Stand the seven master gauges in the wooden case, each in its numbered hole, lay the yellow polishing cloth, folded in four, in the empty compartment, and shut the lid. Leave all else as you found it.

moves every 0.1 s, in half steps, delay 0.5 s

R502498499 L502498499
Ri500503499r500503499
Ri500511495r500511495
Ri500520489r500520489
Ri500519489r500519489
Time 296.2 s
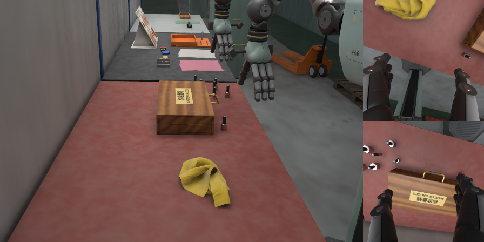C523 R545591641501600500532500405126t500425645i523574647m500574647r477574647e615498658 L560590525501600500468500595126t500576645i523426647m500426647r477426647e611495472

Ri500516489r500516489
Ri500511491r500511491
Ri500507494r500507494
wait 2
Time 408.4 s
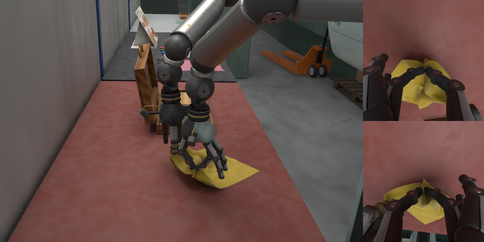C523 R499637505508599489491511599000t500490645i523577645m500508646r477578645e541523556 L515637480501600500405501531000t500512643i523423645m500495644r477423645e546517430

hold
hold
hold
hold
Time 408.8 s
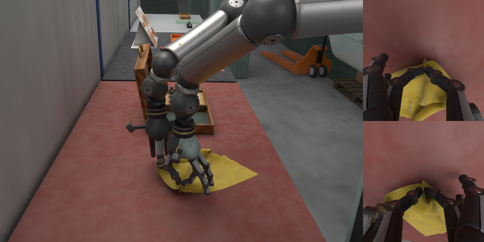C523 R491645500508599489491512599000t500490645i523577645m500508646r477578645e545536541 L507644474501600500405501531000t500512643i523423645m500495644r477423645e546525430

R505496504 L501498502
R505496506
hold
L502498501
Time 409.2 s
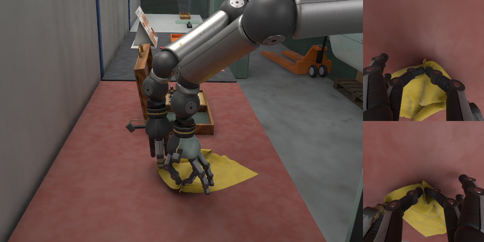C523 R491644500507599489492512599000t500490645i523577645m500508646r477578645e545536541 L507644475500600500405500530000t500512643i523423645m500495644r477423645e546525430

hold
hold
R506506502
R506516502
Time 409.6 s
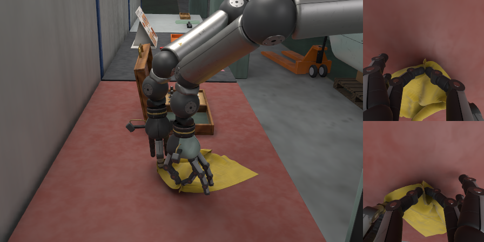C523 R490644500507599489492512599000t500490645i523577645m500508646r477578645e545536541 L507644475500600500405500530000t500512643i523423645m500495644r477423645e546525430

R505520504
R505518504m500467478
Rt500518491i500507497m500475485r500506497
Rt500504497i500516491m500493495r500515491
R503498503t500495500i500520488m500506500r500518489
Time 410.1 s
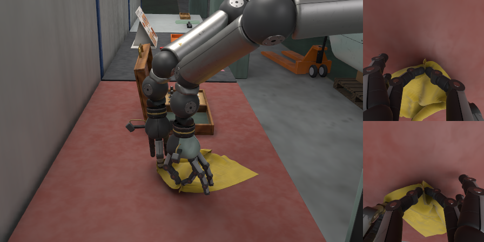C523 R490645500507599489492512599000t500490645i523577645m500508646r477578645e545537541 L507644475500600500405500530000t500512643i523423645m500495644r477423645e546525430

Rt500493500i500516489m500507500r500516489
Rt500492500i500511492m500508501r500510492
Rt500496501i500506495m500504501r500507494
hold
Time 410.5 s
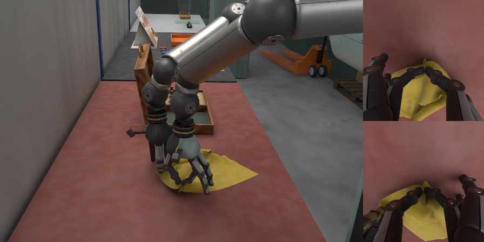C523 R491649500508599489492512599000t500490645i523579644m500508646r477579645e547540539 L507644475500600500405500530000t500512643i523423645m500495644r477423645e546525430

R505492504t500498500m500502500r500502499
R506472502t500495500m500505500r500501500
R508452502t500491500m500509500
R515444504500506500500t500491500m500509500
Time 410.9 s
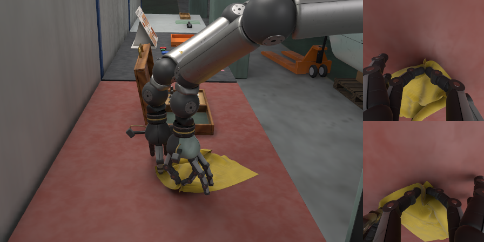C523 R490649500508599489492512599012t500485645i523599632m500514646r477598633e547540538 L507644475500600500405500530000t500512643i523423645m500495644r477423645e546525430

R526450505501516498500
R541466508502538499500
R556484508502558499500
R564494508504568501500r500500499
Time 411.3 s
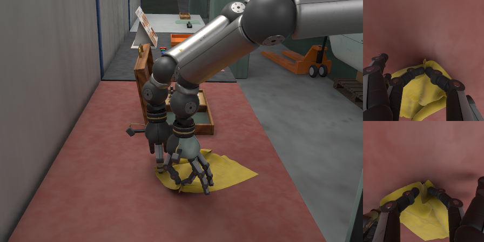C523 R490647500507599489492512599018t500481645i523602629m500517647r477603629e546538540 L507644475500600500405500530000t500512643i523423645m500495644r477423645e546525430

R569498508504572501500
R571498508504574499500r500501499
R571500508502572499500
R569500506502572499500r500503498
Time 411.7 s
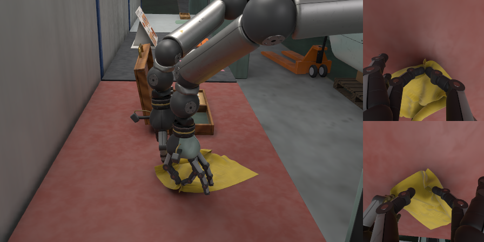C523 R495637501506599489506511599035t500473645i523602629m500526647r477602630e542529552 L507644475500600500405500530000t500512643i523423645m500495644r477423645e546525430

R569500508503574497500r500503497
R571500508503574497500r500502498
R571502508505574497500
R571502508505574497500e500500500
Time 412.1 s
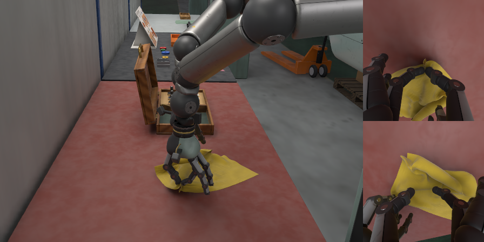C523 R509636503499600491555508583036t500473645i523602629m500526647r477599632e542532568 L507644475500600500405500530000t500512643i523423645m500495644r477423645e546525430

R571500506503572497500e493478488
R569498506501572496500e493474490
R569500508502574494500e497488497
R566500509500574494500e499494498
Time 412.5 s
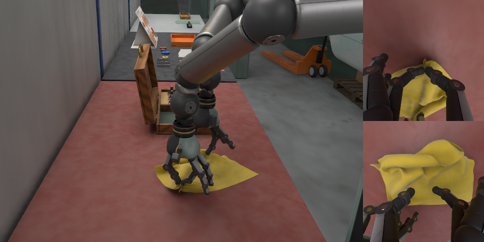C523 R523636504496600494590507542036t500473645i523602629m500526647r477602629e544538575 L507644475500600500405500530000t500512643i523423645m500495644r477423645e546525430

R566500509499572496500e499496496
R564500508501568496500e497494495
R560500507501562496500e497492489
R543500504501546496500e499500496
